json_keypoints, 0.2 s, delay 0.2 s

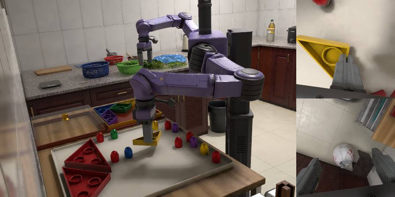R 400 -245 200, 0 0 -100, 36 93 0, 94. L 269 524 67, 0 0 -100, 5 100 0, 2. Base. Camera 94 1388 502, 18 -93 -31, -98 -16 -8
{"right": {"points": [399.8, -245.1, 320.2, 379.3, -298.0, 200.1, 420.7, -191.8, 200.3]}, "left": {"points": [268.9, 523.2, 187.2, 269.8, 534.6, 67.2, 268.8, 512.6, 67.2]}, "base": [0.0, 0.0, 0.000]}

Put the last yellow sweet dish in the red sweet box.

{"right": {"points": [400.1, -245.5, 320.0, 379.5, -298.4, 199.9, 420.9, -192.2, 200.1]}, "left": {"points": [312.8, 437.8, 212.0, 310.3, 447.3, 91.9, 316.2, 427.8, 92.0]}, "base": [-0.1, 0.0, 0.000]}
